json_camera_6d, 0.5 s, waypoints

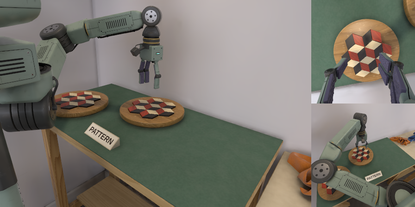R -22 -86 874, -4 92 39, -60 -33 72, 72. Base. Camera 1270, 3 -92 -38
{"arm": {"position": [-0.022, -0.086, 0.874], "rotation": [-0.796, 0.208, -0.568, -0.604, -0.332, 0.725], "gripper": 0.072}, "base": [0.000, 0.000, 0.000]}

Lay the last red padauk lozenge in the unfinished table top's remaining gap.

{"arm": {"position": [0.003, -0.073, 0.845], "rotation": [-0.845, 0.184, -0.502, -0.534, -0.344, 0.772], "gripper": 0.072}, "base": [0.000, 0.000, 0.000]}
